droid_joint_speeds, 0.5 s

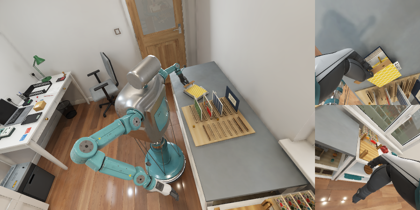R joints 29 121 -63 130 44 -14 61, 323 -467 163, 0 0 -100, 100 0 0, 96, tips 15 -12 123, 21 106 124, 4 106 125. L joints -37 36 66 72 96 -94 88, 167 606 78, 83 -53 -18, 20 -1 98, 0, tips 15 -39 124, 22 -52 126, 4 -55 125. Torso joints 327. Base. Camera 549 -661 1076, -40 61 -68, 91 37 -20

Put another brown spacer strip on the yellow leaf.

[0.00, 0.00, 0.00, 0.00, 0.00, 0.00, 0.00, 0.00, 0.000, 0.000, 0.000, 0.000, 0.000, 0.000, 0.000, 0.000, 0.000, 0.02, 0.00, -0.02, -0.03, -0.01, 0.01, -0.02, 1.00, 0.000, 0.000, 0.000, 0.000, 0.000, 0.000, 0.000, 0.000, 0.000, 0.000, 0.000, 0.000, 0.000]
